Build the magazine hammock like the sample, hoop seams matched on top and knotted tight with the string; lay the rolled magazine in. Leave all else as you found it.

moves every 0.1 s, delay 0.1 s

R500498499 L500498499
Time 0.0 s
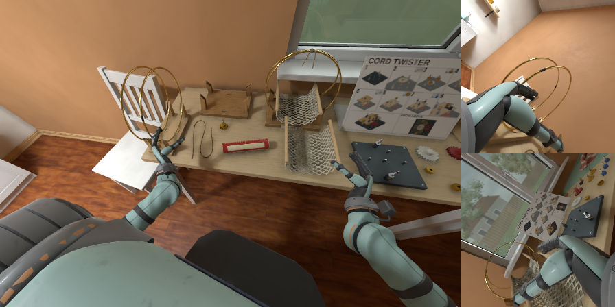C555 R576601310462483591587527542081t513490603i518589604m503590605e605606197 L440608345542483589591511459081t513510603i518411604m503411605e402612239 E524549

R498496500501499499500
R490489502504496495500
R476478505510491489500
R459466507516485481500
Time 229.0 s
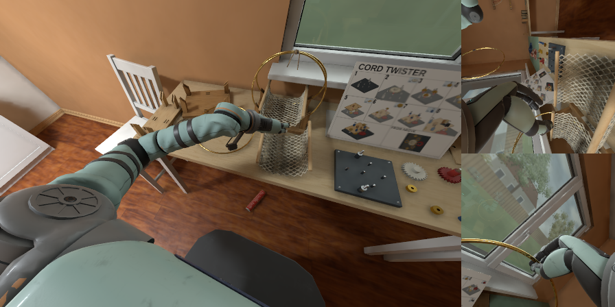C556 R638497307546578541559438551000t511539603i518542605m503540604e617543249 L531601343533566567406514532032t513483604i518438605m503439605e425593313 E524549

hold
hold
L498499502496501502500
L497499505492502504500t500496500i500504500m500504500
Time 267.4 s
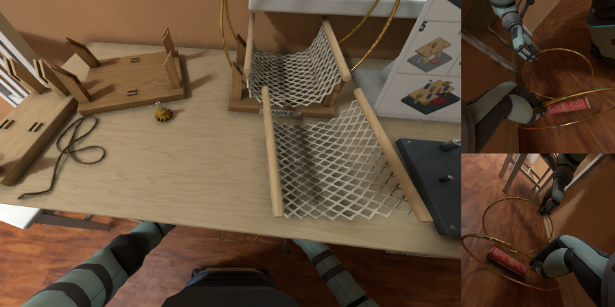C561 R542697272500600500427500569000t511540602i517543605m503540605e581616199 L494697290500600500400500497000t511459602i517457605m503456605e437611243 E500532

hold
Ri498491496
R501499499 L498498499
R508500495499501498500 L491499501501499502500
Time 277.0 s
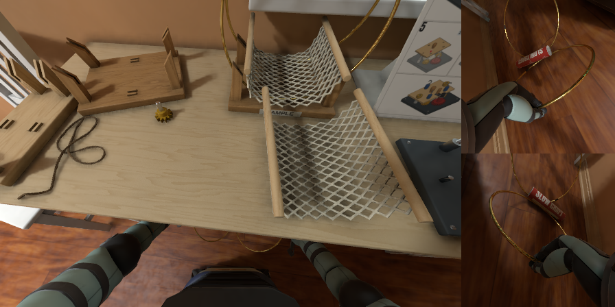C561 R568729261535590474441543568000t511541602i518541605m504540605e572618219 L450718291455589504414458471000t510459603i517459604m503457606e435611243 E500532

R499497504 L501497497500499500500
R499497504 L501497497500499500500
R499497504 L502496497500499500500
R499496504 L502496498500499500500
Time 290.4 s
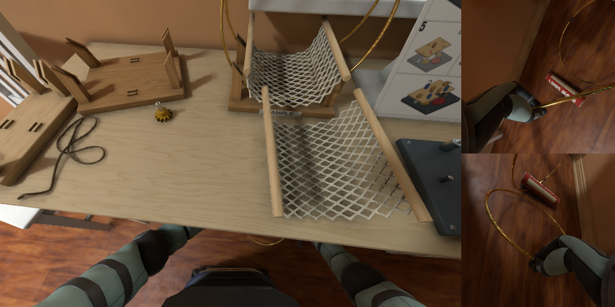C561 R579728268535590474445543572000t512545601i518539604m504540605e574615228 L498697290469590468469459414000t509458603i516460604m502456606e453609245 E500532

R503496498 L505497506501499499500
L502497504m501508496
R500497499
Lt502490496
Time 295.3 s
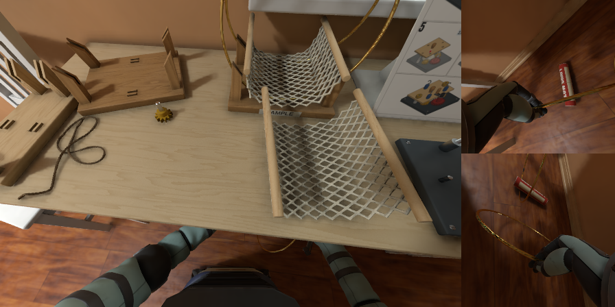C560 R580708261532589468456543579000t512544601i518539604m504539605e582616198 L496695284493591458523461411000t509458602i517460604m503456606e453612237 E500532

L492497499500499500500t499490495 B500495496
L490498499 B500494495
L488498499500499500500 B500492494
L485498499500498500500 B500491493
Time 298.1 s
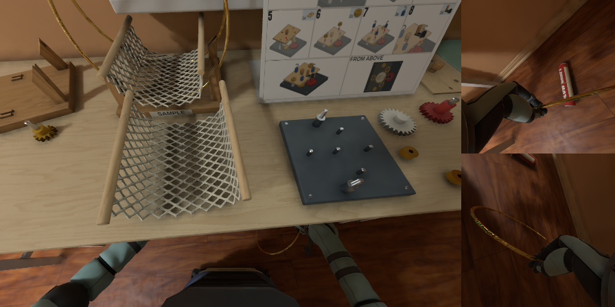C561 R580707261532589468456543579000t511544601i518539604m504539605e582616198 L437695278502591458540461417000t509458602i517460604m503456606e411613219 E500532

L496498499 B500497498
L497498499
hold
hold
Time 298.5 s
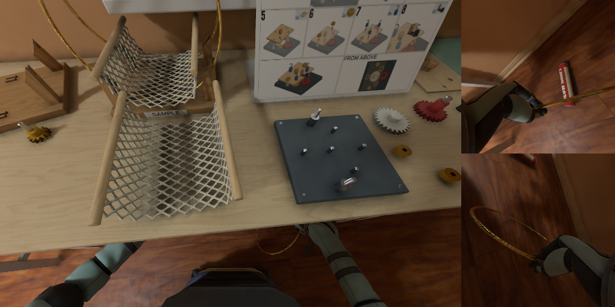C561 R580707261532589468456543579000t511544601i518539604m504539605e582616198 L435694278502591458541461418000t509458602i517460604m503456606e409612219 E500532

hold
L501498505
Ri498487492 L502499511
L502498513
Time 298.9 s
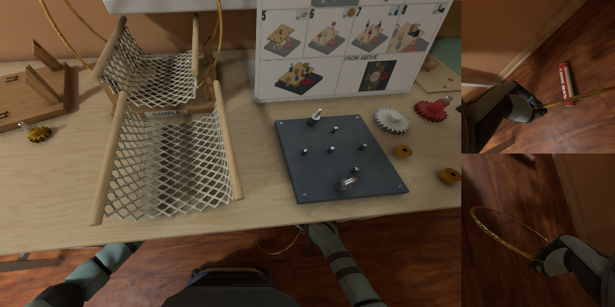C561 R581707261532589468456543579000t511544601i518539604m504539605e582616198 L436695279502591458541461418000t509458602i517460604m503456606e409612220 E500532

Rm501490494 L502498512
L502498512
Rt494512493 L503498511500499501500
L505497509500497501500
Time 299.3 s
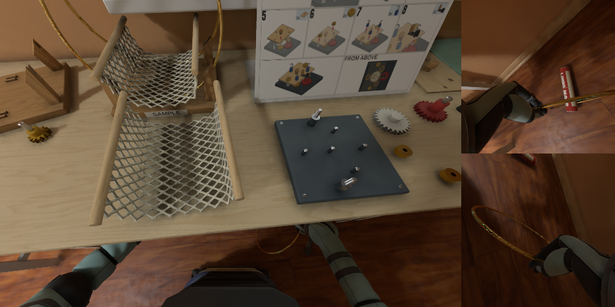C561 R581707261532589468456543579000t511545601i517538603m503539605e582616198 L436695284502590457541460418000t509458602i517460604m503456606e412612224 E500532

R500498500 L506497504500495500500
Ri499489494m502489493 L509497503500493500500
L511498503500491500500
L511498501500490500500
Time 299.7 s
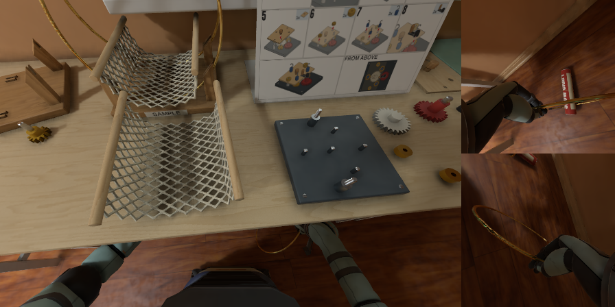C561 R581707261532589468456543579000t511545601i517537603m503539605e582616198 L439695287505590457547460421000t509458602i517460604m503456606e416613227 E500532

L511497499500491500500
L511497499499491500500
L510498499499490500500
Ri499489494m502488492 L510498499500490500500
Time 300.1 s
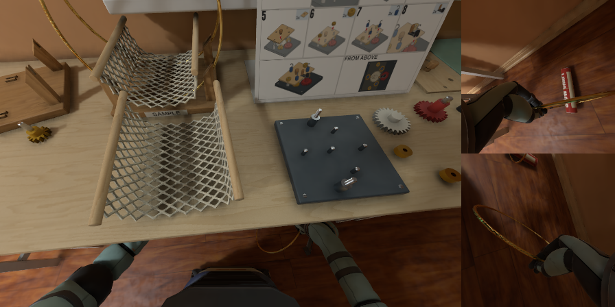C561 R580707261532589468456543579000t510545601i517537603m503539605e582616198 L444695287511590457558459430000t509458602i517460604m503456606e422615228 E500532

L511497500500491500500
Ri499490495 L511497500500491500500
Rt496512493m501492495 L511498500500490500500
L510498501499490500500
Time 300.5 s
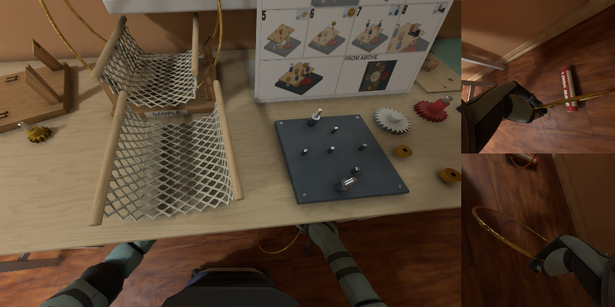C561 R580707261532589468456543579000t511545601i517536602m503539605e582616198 L449695287518589459568459439000t509458602i517460604m503456606e427616228 E500532

L510497501499491500500
Ri499492496m500491495 L510497501500491500500
Rt499513492i499492495 L510497502500491500500e509499508
L510498502500491500500
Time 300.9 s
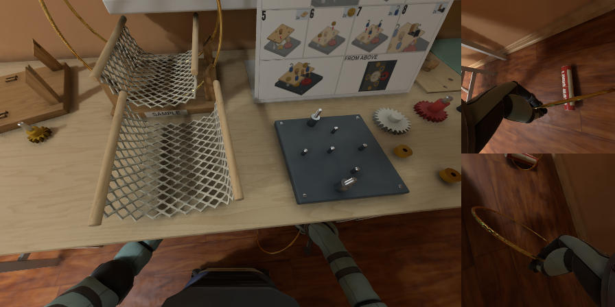C561 R580707261532589468456543579000t512545601i517535602m505539605e582615198 L454695287524589461576458450000t509458602i517460604m503456606e432616229 E500532

Rt500513493i499491495 L510498503500490500500
L510497504500490499500
L510497503500491499500
L509497503500491500500
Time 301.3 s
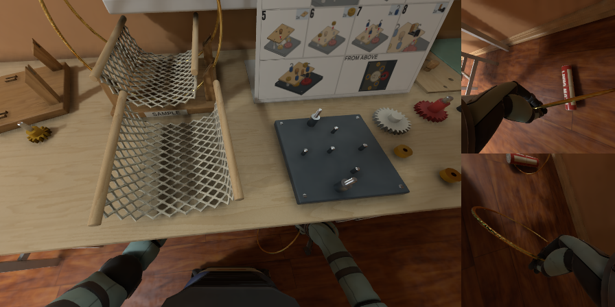C561 R580707261532589468456543579000t511546600i517535602m503539605e582615198 L459695289530589465582457462000t509458602i517460604m503456606e436615232 E500532

L509497503500492500500
L507498502499493500500
L505498502500495500500
hold
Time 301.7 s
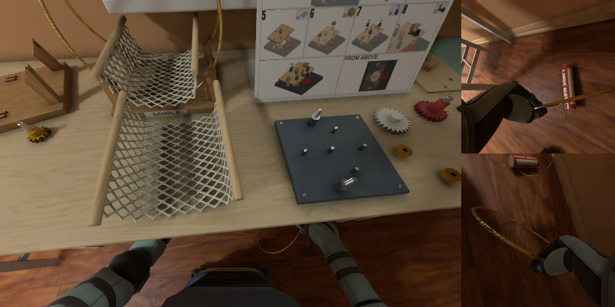C561 R580707261532589468456543579000t511546600i517536602m502539605e582615198 L462695290534588467586457472000t509458602i517460604m503456606e441615235 E500532

L500497500500499500500
hold
hold
hold
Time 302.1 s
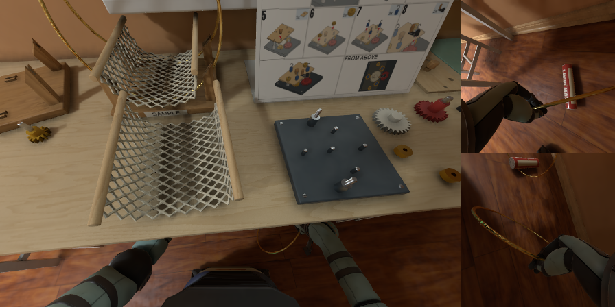C561 R580707261532589468456543579000t511546600i517536602m502539605e582615198 L463695291535588468587457475000t509458602i517460604m503456606e442615235 E500532

hold
hold
hold
Re510497506
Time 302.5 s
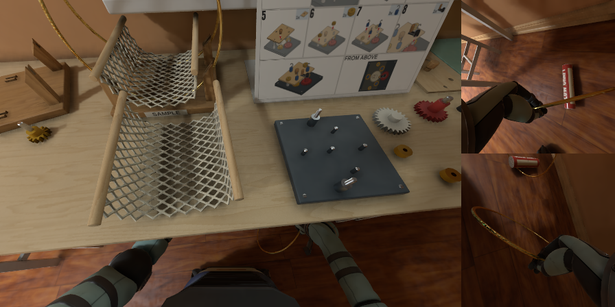C561 R580707261532589468456543579000t511546600i517536602m502539605e582615198 L463695291535588468587457475000t509458602i517460604m503456606e442615235 E500532

R499498500e525491512
Re533487518
Re533486522
Re530485525
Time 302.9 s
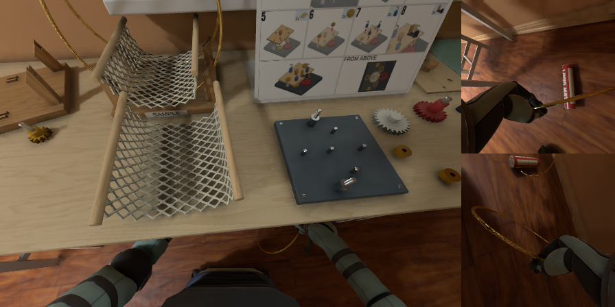C560 R580707261532589469456543579000t511546600i517536602m502539605e591612202 L463695291535588468587457475000t509458602i517460604m503456606e442614235 E500532

Re526484528
Rt505514492e522484530
Re518484531
Re514485532
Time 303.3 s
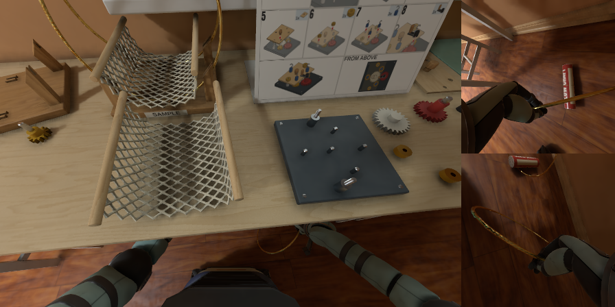C561 R580707261532589469456543579000t511546600i517536602m503539605e603605212 L463695291535588468587457475000t509458602i517460604m503456606e442614235 E500532

Re509485533
Re506486533
Re502490525 L500497500
hold
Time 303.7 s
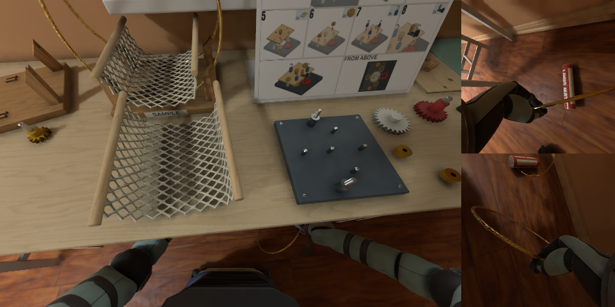C561 R580707261532589469456543579000t511546600i517536602m503539605e608598225 L463695291535588468587457475000t509458602i517460604m503456606e441614235 E500532

hold
hold
hold
R498497500
R495496501
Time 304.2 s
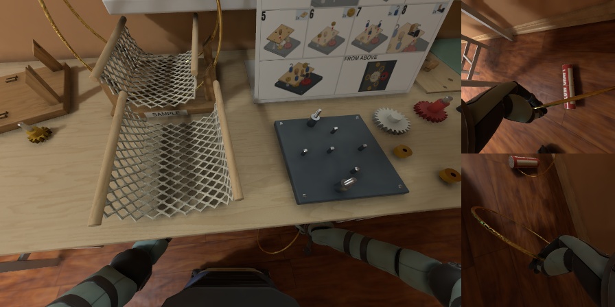C561 R580707261532589468456543579000t511546600i517536602m503539605e608597228 L463695291535588468587457475000t509458602i517460604m503456606e442614235 E500532

R493495502
R490494504501500501500
R487493506
R485492507501501501500
